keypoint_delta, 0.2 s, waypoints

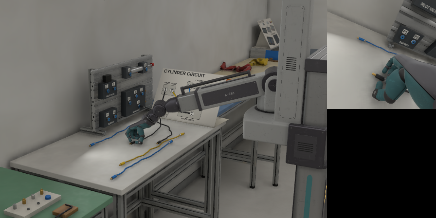R -145 808 2258, -19 96 -21, -77 -1 64, 11, tips 18 27 104, 17 69 105, 6 36 87, -9 31 79, -18 32 70. Base. Camera 809, 0 27 96, 100 0 0

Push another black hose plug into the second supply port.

R500508500496500503503500497t500500500i500500500m500500500r500500499l500500500
